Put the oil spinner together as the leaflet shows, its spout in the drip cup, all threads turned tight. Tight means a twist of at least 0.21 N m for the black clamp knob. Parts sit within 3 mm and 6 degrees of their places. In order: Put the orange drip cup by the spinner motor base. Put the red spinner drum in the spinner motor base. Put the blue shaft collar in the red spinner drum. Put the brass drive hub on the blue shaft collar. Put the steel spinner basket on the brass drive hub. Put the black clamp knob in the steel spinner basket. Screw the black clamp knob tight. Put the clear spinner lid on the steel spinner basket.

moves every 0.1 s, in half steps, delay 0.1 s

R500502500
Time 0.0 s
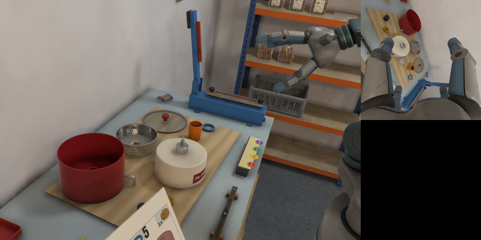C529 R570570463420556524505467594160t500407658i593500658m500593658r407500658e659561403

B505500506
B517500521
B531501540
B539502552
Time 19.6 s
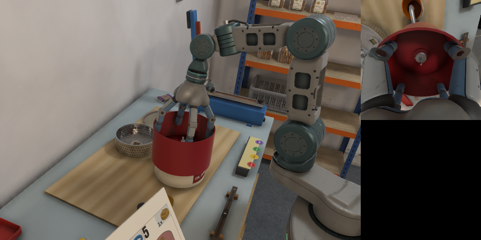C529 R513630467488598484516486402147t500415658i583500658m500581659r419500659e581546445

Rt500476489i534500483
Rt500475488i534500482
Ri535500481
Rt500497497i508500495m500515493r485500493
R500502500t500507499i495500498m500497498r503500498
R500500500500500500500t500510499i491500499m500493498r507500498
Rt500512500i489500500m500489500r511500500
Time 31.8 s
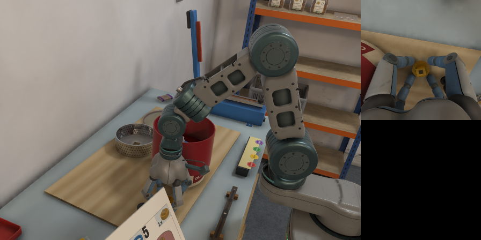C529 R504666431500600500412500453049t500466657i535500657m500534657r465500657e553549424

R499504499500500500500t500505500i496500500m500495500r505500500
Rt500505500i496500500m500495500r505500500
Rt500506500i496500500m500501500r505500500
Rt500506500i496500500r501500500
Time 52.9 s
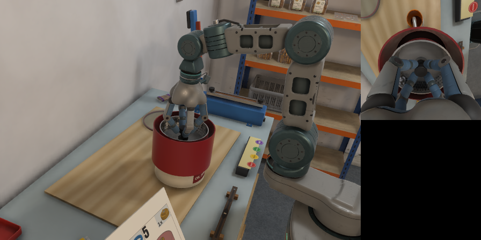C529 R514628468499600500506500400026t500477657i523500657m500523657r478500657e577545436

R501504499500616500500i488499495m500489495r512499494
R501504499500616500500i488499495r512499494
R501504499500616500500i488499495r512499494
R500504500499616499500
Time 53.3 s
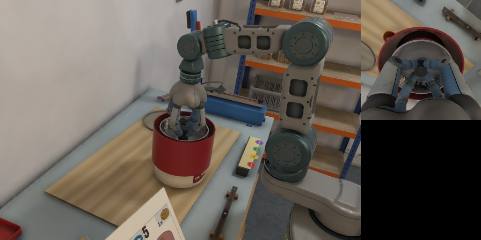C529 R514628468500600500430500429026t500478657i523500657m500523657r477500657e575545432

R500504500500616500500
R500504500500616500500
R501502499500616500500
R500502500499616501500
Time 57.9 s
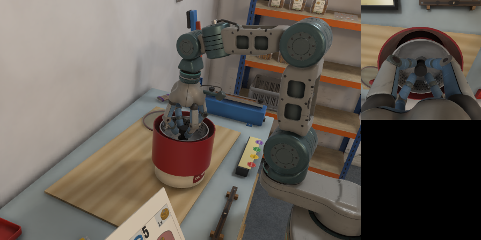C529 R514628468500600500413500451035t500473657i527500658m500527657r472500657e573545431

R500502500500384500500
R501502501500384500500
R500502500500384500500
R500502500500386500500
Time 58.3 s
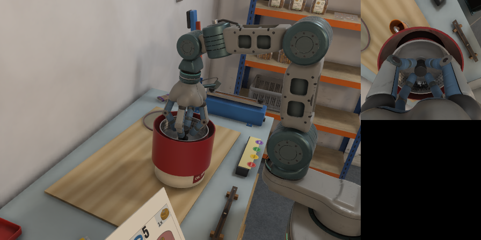C529 R514628468500600500478500402035t500473657i527500658m500527657r472500657e575545435

R500502500500386500500
R500502500501384501500
R500502500501392501500
R501502499500432500500
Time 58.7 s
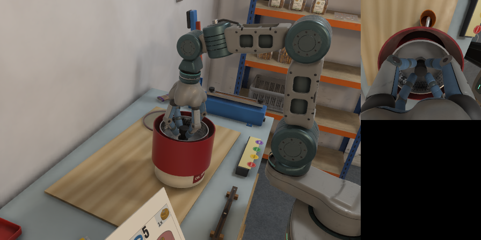C529 R514628468500600500558500418035t500473657i527500658m500527657r472500657e578545439

R500502500500474500500
hold
hold
hold
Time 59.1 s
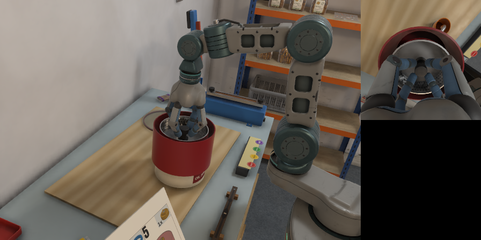C529 R514628468500600501580500440035t500473657i527500658m500527657r472500657e578545440

R500502500500512500500t500504500i494500500m500496500r504500500
R500502500500528500500
R501502499500562500500t500504500i494500500m500496500r504500500
R501502499499594501500t500499500i499500499m500499500r504500500
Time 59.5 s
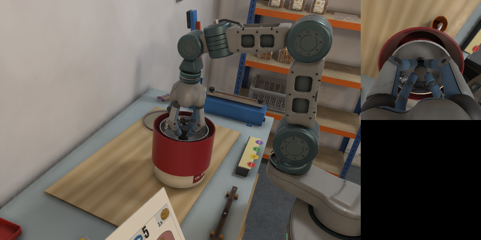C529 R514628468500600501570501429029t500476657i524500658m500524657r475500657e578545440

R500502500499612501500t500501500i497500499r501500500
R500504500499616499500t500504498i492500497m500495498r505500498
R500504500499616499500t500508497i488500495m500490496r509500496e486500475
R500502500500616500500t500508496i486500493m500488494r512500494
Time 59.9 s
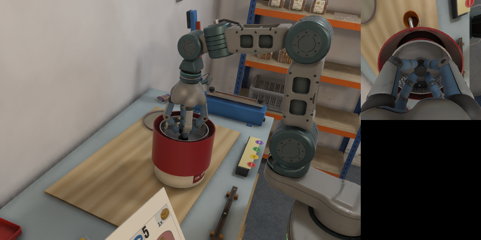C529 R514628468500600500498500400028t500477657i523500658m500523657r476500657e577545437

R500502500500616500500i486500494m500488495
R500502500500616500500i487500494m500489495
R500502500500616500500
R500500500500616500500
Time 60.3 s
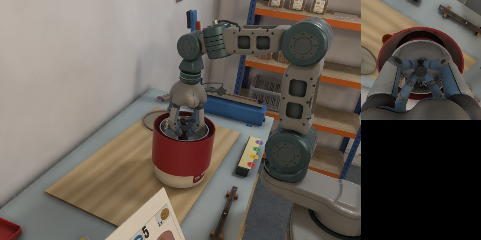C529 R514628468500600500424500435026t500477657i522500657m500522657r477500657e574545432

R500500500500614500500
R500502500500614500500
R500500500500616500500
R500500500500616500500
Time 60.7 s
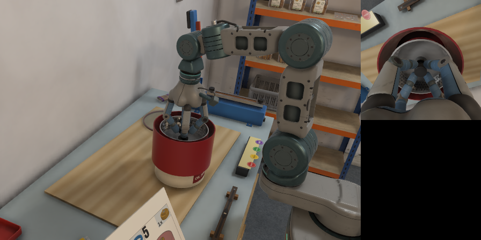C529 R514628468500600500401500512026t500477656i522500657m500522657r477500657e572545428

R501500501500616500500
R503500500500616500500
R503500500500616500500
R501500499500616500500
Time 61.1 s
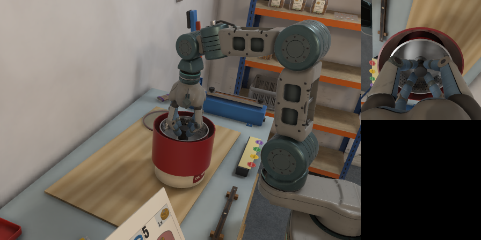C529 R514628468500600500443500582026t500477656i522500658m500523657r477500657e569546425

R501500499500616500500
R501500499499614501500
R501500499499614501500
R501500499500616500500
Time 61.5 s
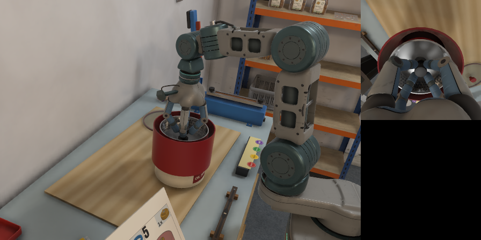C529 R514628468500600500522500597026t500477656i522500658m500522657r477500657e567546423

R501500499500616500500
R501500499500616500500
R501500499500614500500
R501500499500614500500
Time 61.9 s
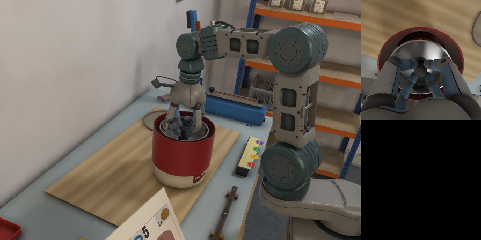C529 R514628468500600500588500548026t500477657i522500658m500522657r477500657e566546421

R501500499500616500500
R501500499500608500500
R501500499500570500500
hold
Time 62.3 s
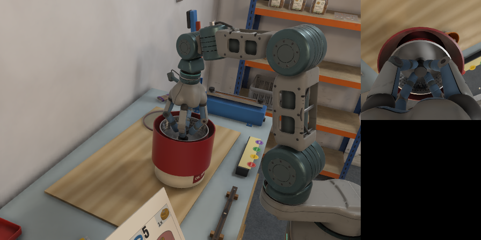C529 R514628468500600500596500473026t500477657i522500658m500522657r477500657e564547419

hold
hold
R500498497500498500500t500503499i493500498m500495498r506500498
R500498497500488500500t500499500i499500500m500499500r499500500
R500498500500450500500t500498500i502500500m500502500r498500500
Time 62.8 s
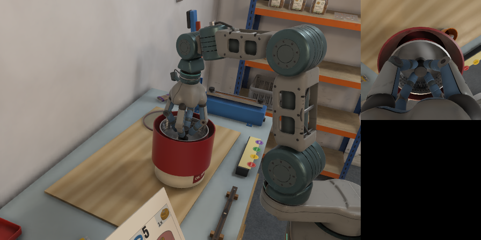C529 R514628468500600500595500469027t500477657i523500658m500523657r477500657e564547419

R500498500500410500500t500498500i502500500m500503500r497500500
R500502500500388500500i501500499
R500502500500384500500r499500500
R500502500500384500500
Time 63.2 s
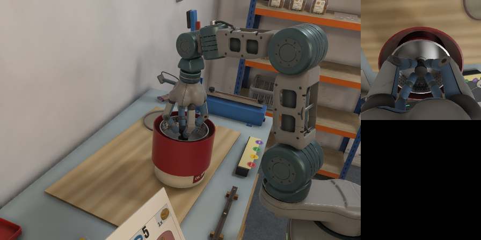C529 R514627468500600500595500532032t500474657i525500658m500526657r474500657e565546419

R500502500500384500500
R500504500500384500500
R500502500500384500500
R500502500500386500500
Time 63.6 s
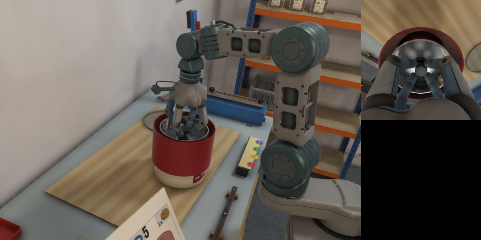C529 R514627468500600500539500592033t500474657i525500658m500526657r474500657e567546421

R500502500500386500500i502500500
R500502500500384500500
R501502501500384500500t500499500i502500500m500501500r499500500
R500502500499384499500e505498509
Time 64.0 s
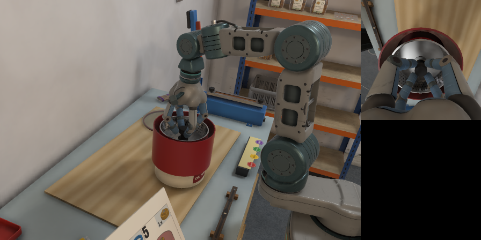C529 R514627468500600500458500591033t500474657i527500658m500526657r474500657e569546424

R500502500499386499500m500501500
R499502499500386500500
R501502501500384500500t500499500
R501502501500384500500
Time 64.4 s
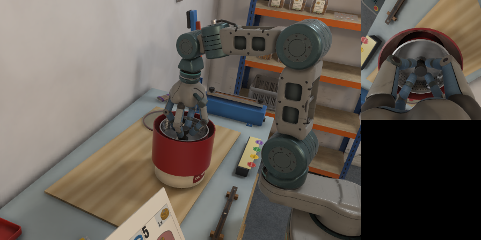C529 R514627468500600500405500530035t500473657i527500658m500527657r473500657e570545427

R500502500500384500500
R499502499501384501500
R500502500500386500500
R500502500501386499500
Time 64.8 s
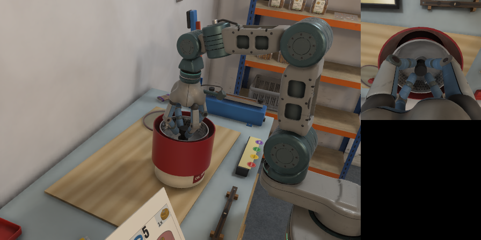C529 R514627468500600500414500449035t500472657i527500658m500527657r473500657e573545430

R500502500500384500500
R500502500500384500500
R500502500500386500500
R500502500500386500500
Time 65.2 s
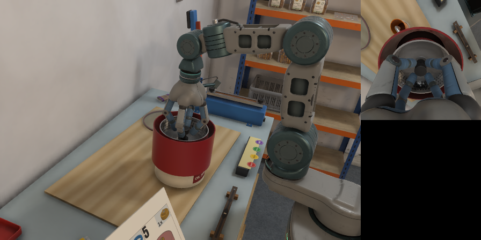C529 R514627468500600500480500402035t500472657i527500658m500527657r473500657e575545434

R501502499500384500500
R500502500500384500500
R500502500500392500500
R500502500500432500500
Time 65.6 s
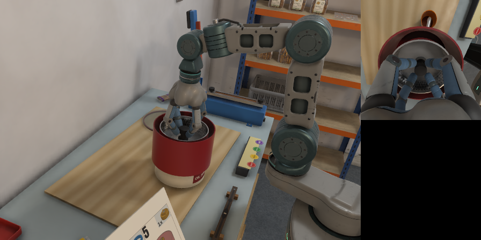C529 R514627468500600500559500419035t500472657i527500658m500527657r473500657e577545439

R500502500499474501500
hold
R501502501500500500500
hold
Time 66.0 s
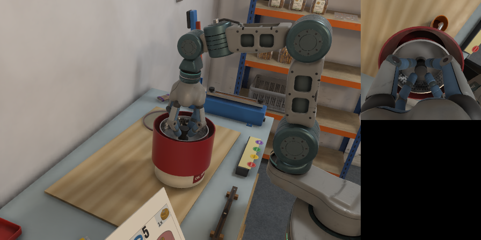C529 R514627468500600500575500434035t500472657i527500658m500527657r473500657e578545440

hold
hold
R500506500500512500500t500504500i495500500m500496500r504500500
R499508499500528500500
R500506500500562500500t500504500i495500500m500496500r504500500
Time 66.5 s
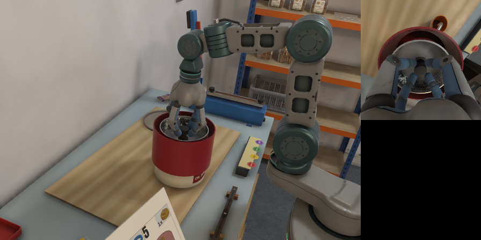C529 R514628468500600500573500432034t500473657i526500658m500526657r474500657e578545440

R500504500500596500500t500499500i499500499m500496500r504500500
R500502500500612500500t500501500i497500499m500498500r502500500
R500502500500616500500t500504498i493500497m500494497r506500497e490500474
R500502500500616500500t500507497i488500495m500490495r510500495
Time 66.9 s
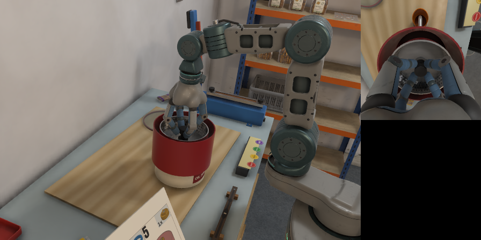C529 R514628468500600500521500402029t500475657i524500658m500523658r476500658e577545437

R500502500500616500500t500508497i487500494m500488494r512500494
R500502500500616500500t500507497m500489495
R500502500500616500500i488500495
R500502500500614500500
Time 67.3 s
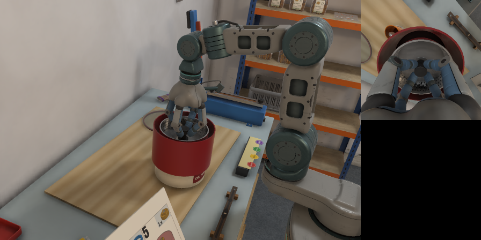C529 R514628468500600500441500419026t500477657i522500657m500522657r477500657e574545433

R500502500500614500500
R500502500499616499500
R501502499499616499500
R503500500500616500500
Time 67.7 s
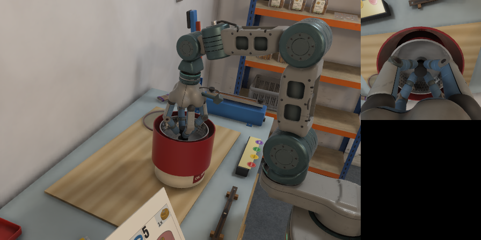C529 R514628468500600500401500489026t500477656i522500657m500522657r477500657e572545429

R503500500500616500500
R501502499500616500500
R501502499500616500500
R501500499500616500500
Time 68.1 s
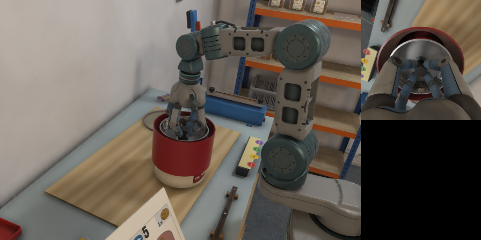C529 R514628468500600500425500567026t500477656i522500657m500522657r477500657e570546426

R501500499500614500500
R501500499500614500500
R501500499500616500500
R501500499500616500500
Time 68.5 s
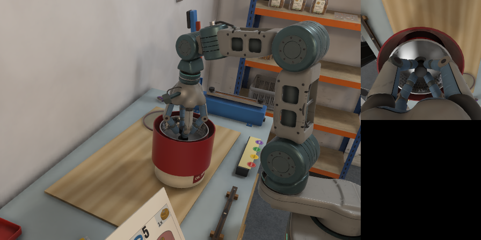C529 R514628468500600500499500600026t500477656i523500657m500522657r477500657e567546423

R501500499500616500500
R501500499500616500500
R501500499500614500500
R501500499501614501500
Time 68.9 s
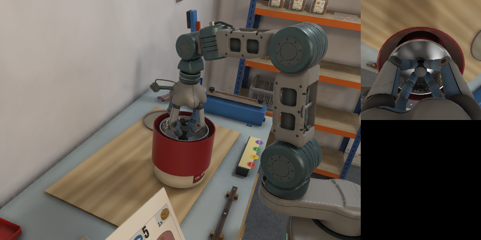C529 R514628468500600500574500567026t500477656i523500657m500522657r477500657e566546421

R500500497501616501500
R499500499500616500500
R500500500500608500500
R500500500500568500500
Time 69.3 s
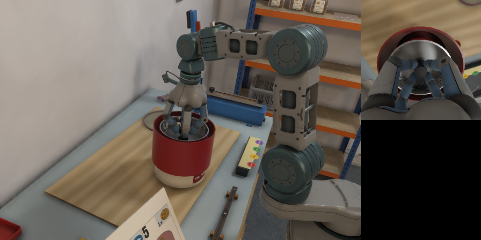C529 R514628468500600500600500490026t500477656i523500657m500522657r477500657e564547419

R500500500500526500500
R500500500500504500500
hold
hold
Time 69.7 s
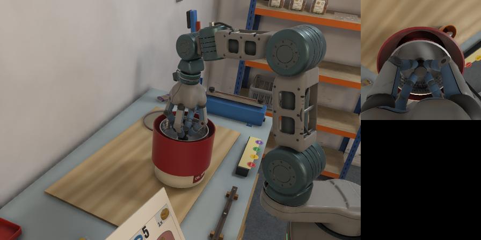C529 R514628468500600500592500460026t500477656i523500657m500522657r477500657e564547418

hold
hold
R500498500
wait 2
R500498500500498500500t500503499i494500498m500494498r506500498
R500496500500488500500t500499500i501500500m500499500r501500500
R500496500500450500500t500498500i502500500m500502500r498500500
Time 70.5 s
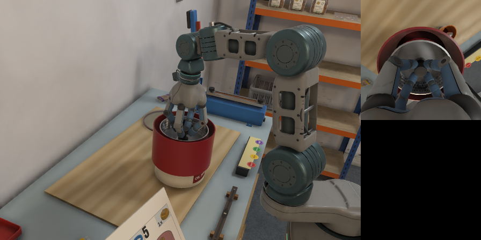C529 R514628468500600500593500462027t500476657i523500658m500523657r477500657e564547418

R500498500500410500500t500498500i502500500m500502500r498500500
R501502499500390500500m500501499
R501504499500386500500t500500499
R500502500500384500500t500500499i502500500m500502500r499500500
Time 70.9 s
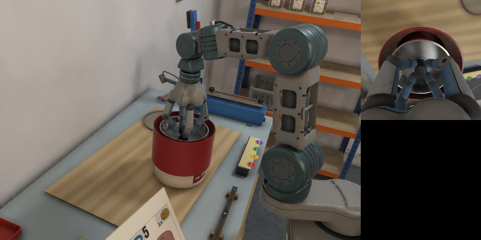C529 R514627468500600500597500525031t500474657i525500658m500525657r475500657e565546419

R500502500500384500500t500500501
R500504500499384499500t500499501
R501502501500386500500t500499501r499500500
R501502501500386500500m500501500
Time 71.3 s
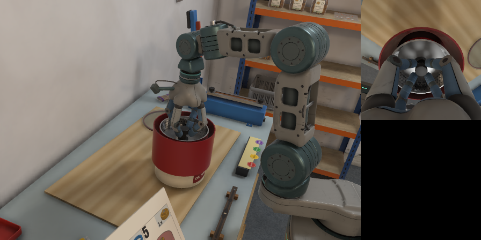C529 R514628467500600500546500589033t500474657i527500658m500526657r474500657e566546421

R500502500500384500500t500499500r499500500
R500502500500384500500r499500500
R500502500500384500500e505498509
R500502500499384499500
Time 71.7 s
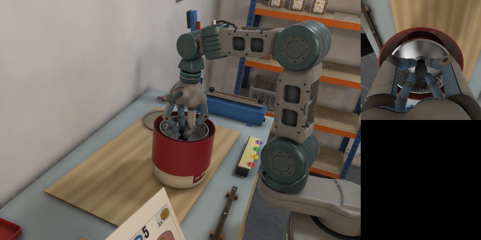C529 R514627468500600500465500594035t500473657i527500658m500527657r473500657e569546424

R499502499499384499500
R500502500500386500500
R501502501500386500500
R500502500500384500500
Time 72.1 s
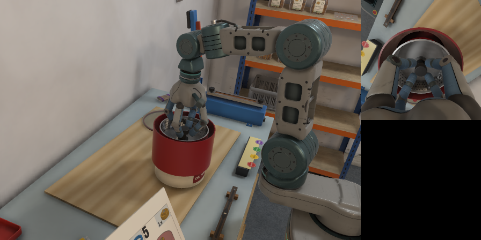C529 R514627468500600500407500537035t500473657i527500658m500527657r473500657e570545426

R500502500500384500500
R500502500500386500500
R500502500500386500500
R500502500500384500500
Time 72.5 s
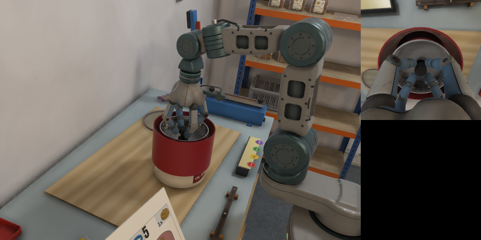C529 R514627468500600500410500456035t500473657i527500658m500527657r473500657e573545430

R501502501500384500500
R501502501501386501500
R500502500501386501500
R501502499500384500500
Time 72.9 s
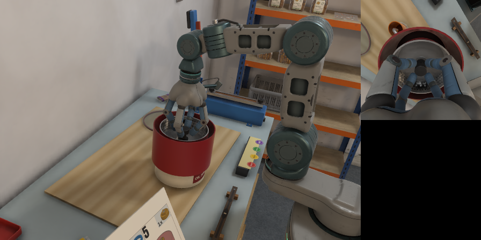C529 R514627468500600500472500404035t500473657i527500658m500527657r473500657e575545434

R500502500500384500500
R500502500500384500500
R500502500500392500500
R500502500500432500500
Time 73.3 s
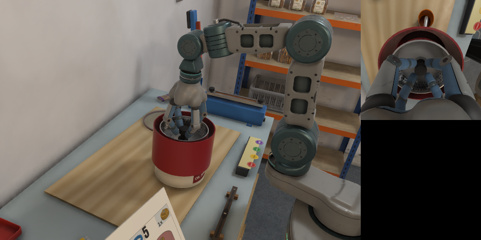C529 R514627468500600500553500415035t500473657i527500658m500527657r473500657e577545438

R500502500500474500500
R500502500
hold
hold
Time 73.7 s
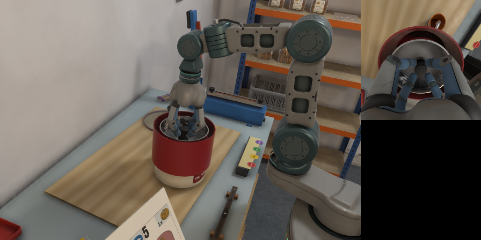C529 R514627467500600500570500428035t500473657i527500658m500527657r473500657e578545440

hold
hold
R500504500
hold
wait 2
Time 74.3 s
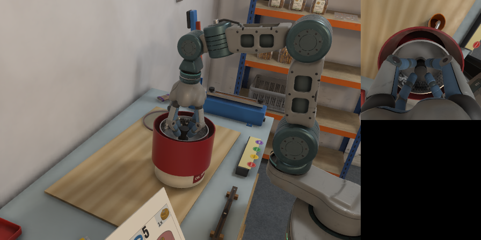C529 R514628468500600500569500428035t500473657i527500658m500527657r473500657e578545440

R500504500500512500500t500504500i494500499m500496500r505500500
R500506500500528500500
R500506500500562500500t500504500i495500500m500496500r505500500
R500504500500594500500t500499500i501500500m500495500r501500500e491500478
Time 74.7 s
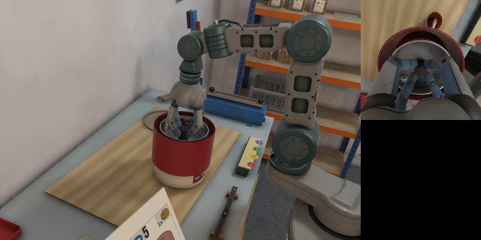C529 R514628468500600500558500418029t500476657i523500657m500524657r476500658e578545439

R501504499500612500500t500501500i497500499m500498499r504500499
R499504499500616500500t500504498i492500496m500493497r508500496
R500502500500616500500t500508496i487500494m500490495r513500494
R500502500500616500500t500508496i487500494m500490495
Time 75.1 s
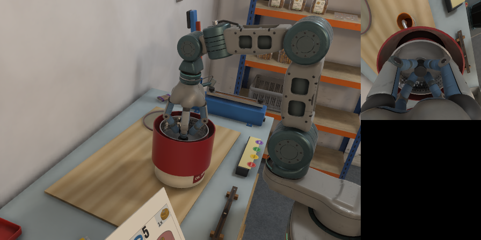C529 R514628468500600500482500402027t500476657i523500657m500523657r477500657e576545435

R500502500500616500500m500490495
R500502500500616500500
R501502501500614500500
R501500501500614500500
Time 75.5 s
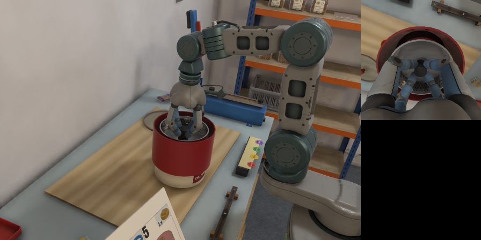C529 R514628468500600500415500448026t500477656i522500657m500522657r477500657e574545431

R501500501499616499500
R501500499499616499500
R501500499500616500500
R501500499500616500500
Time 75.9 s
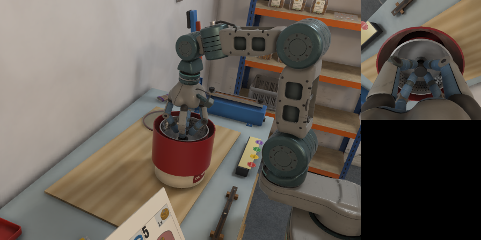C529 R514628468501600500404500528026t500477656i522500657m500522657r477500657e571545428

R501500499500616500500
R501500499500614500500
R501500499500614500500
R501500499500616500500
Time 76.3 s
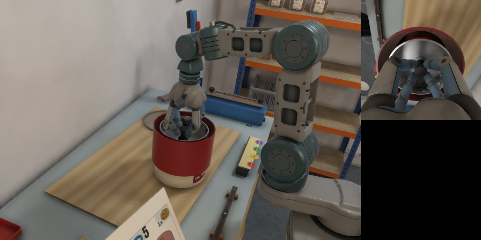C529 R514628468501600500456500590026t500477656i522500657m500522657r477500657e569546425

R501500499500616500500
R501500499501616501500
R501500499501616501500
R501500499500614500500
